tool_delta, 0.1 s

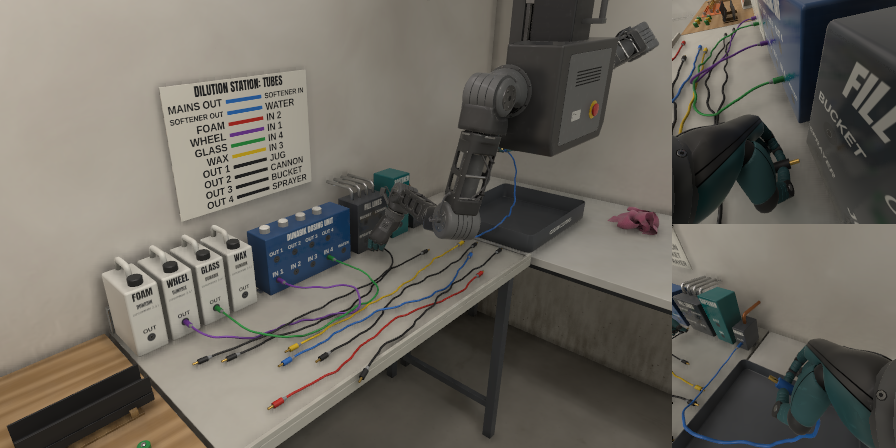R 639 514 1856, -15 89 -44, -74 20 64, 1, tips 20 36 105, 18 59 108, 6 46 63, -10 44 56. L 121 756 1563, -4 88 47, 64 -34 69, 2, tips 17 -34 106, 18 -56 110, 7 -46 63, -10 -43 56. Base. Camera 789, -1 39 92, 100 3 0

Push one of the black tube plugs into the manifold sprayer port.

R500500500500500500499t500508496i502491495m500500500r500500499 L510501504500502499498t502491495i503513492m500500500r500499499 B500500500
